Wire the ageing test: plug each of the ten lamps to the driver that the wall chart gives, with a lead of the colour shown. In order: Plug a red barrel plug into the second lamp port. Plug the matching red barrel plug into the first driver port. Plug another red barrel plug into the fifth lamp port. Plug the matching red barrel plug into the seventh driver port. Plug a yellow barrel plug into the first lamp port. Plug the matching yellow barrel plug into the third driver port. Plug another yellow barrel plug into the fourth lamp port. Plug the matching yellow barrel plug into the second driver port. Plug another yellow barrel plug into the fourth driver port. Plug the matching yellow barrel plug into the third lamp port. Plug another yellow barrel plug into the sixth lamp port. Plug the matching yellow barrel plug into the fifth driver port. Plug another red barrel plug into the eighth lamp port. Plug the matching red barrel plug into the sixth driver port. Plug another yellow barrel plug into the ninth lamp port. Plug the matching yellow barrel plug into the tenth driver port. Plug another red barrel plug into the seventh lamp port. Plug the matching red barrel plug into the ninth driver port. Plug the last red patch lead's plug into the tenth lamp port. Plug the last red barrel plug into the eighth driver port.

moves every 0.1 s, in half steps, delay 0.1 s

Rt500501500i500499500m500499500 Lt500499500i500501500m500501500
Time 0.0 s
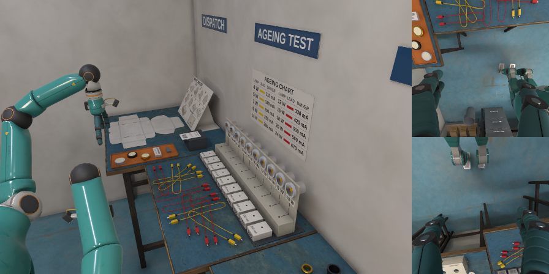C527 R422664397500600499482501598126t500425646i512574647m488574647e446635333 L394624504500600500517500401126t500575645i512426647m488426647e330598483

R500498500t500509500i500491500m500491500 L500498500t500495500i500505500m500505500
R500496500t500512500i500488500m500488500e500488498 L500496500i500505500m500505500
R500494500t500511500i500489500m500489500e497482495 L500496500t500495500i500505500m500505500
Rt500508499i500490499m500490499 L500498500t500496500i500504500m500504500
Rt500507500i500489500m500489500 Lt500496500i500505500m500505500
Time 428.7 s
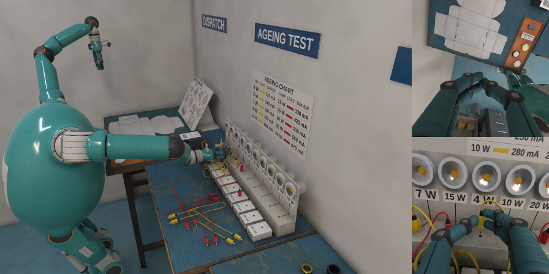C527 R523685563594503534534483408006t500489644i512512646m488512646e465634486 L347593659500600500554500416000t500506645i512497646m488497646e294567617

R501518496
R502514498
R500512500
R500508500
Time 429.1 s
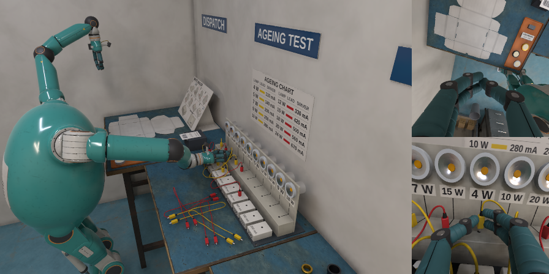C527 R523688563594501534534484407006t500489644i512512646m488512646e464638487 L347593659500600500554500416000t500506645i512497646m488497646e294567617

hold
hold
hold
R500502500
hold
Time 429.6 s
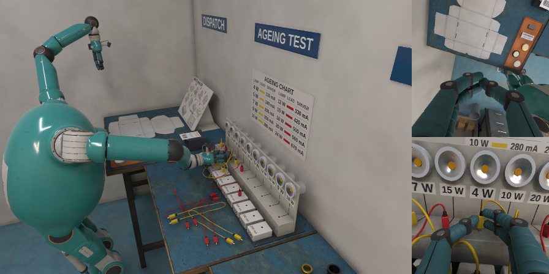C527 R523689563594501534534484407006t500489644i512512646m488512646e464638487 L347593659500600500554500416000t500506645i512497646m488497646e294567617

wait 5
R500504500t500509496i500492497m500492497
R500508500t500510496i500491497m500491497
R500514500
R500520500
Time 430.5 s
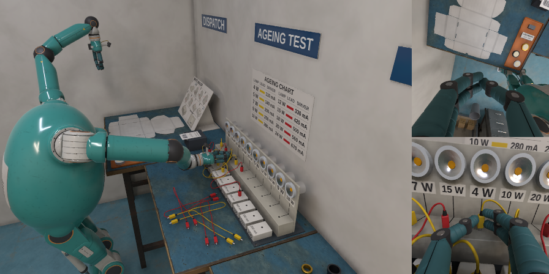C527 R524689563594501534533484407006t500489644i512511646m488512646e463639487 L347593659500600500554500416000t500506645i512497646m488497646e294567617

R500522498
R500522498
R500518500
hold
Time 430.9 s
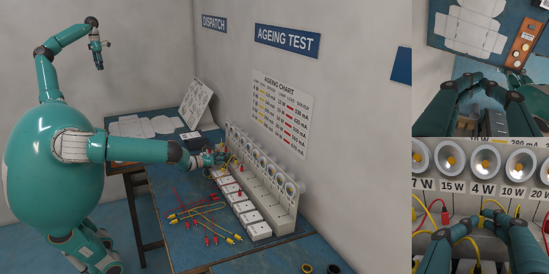C527 R523691563594500534533484407005t500489644i512512646m488512646e463641488 L347593659500600500554500416000t500506645i512497646m488497646e294567617

R500506498
R500500498
R500500498
R500500498
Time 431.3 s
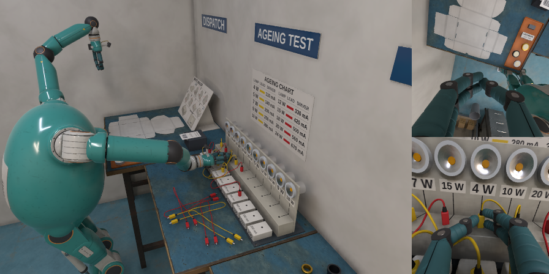C527 R523691563594501534534484407005t500489644i512511646m488512646e463640488 L347593659500600500554500416000t500506645i512497646m488497646e294567617

hold
R500500500
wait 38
Rt500511495i500491496m500490496
hold
hold
hold
hold
hold
hold
hold
hold
hold
hold
hold
hold
hold
hold
hold
hold
hold
hold
hold
hold
hold
hold
